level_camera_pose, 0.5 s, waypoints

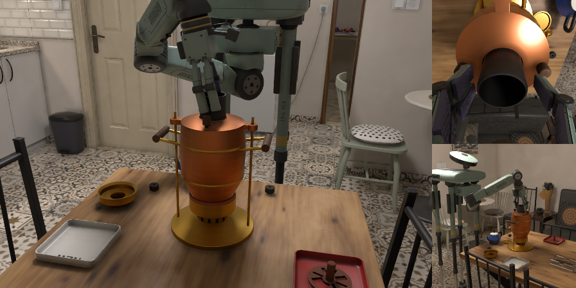R -3 205 815, 23 97 -5, 22 0 98, 79. Base. Camera 522, 0 35 94, 100 -1 0
R499551454523597495522500598079 B500500500

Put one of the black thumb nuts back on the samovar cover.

R506537461521598495514502599079
